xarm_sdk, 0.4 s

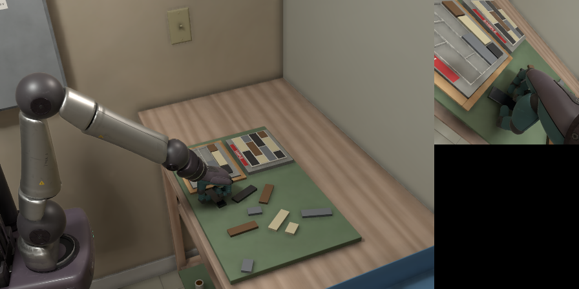R 508 80 20, 0 0 -100, 94 34 0, 15, tips 17 26 106, 17 68 107, 6 43 74, -10 40 66, -21 39 59. Base. Camera 344 -1052 969, 13 82 -56, 98 -20 -7
arm.set_servo_cartesian([507.9, 79.8, 20.4, 180.0, 0.2, 109.8])
arm.set_gripper_position(134)
arm.move_thumb(17.1, 25.8, 106.3)
arm.move_index(17.1, 68.5, 107.4)
arm.move_middle(6.5, 43.4, 74.0)
arm.move_ring(-9.9, 39.9, 66.1)
arm.move_little(-21.4, 39.3, 59.4)
base.move(0.0, 0.0, 0.0)

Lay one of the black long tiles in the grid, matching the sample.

arm.set_servo_cartesian([508.2, 79.7, 19.7, 180.0, 0.2, 109.7])
arm.set_gripper_position(69)
arm.move_thumb(17.1, 30.8, 106.3)
arm.move_index(17.1, 63.5, 107.4)
arm.move_middle(6.5, 43.6, 73.7)
arm.move_little(-21.3, 39.4, 59.5)
base.move(-0.1, 0.1, 0.0)
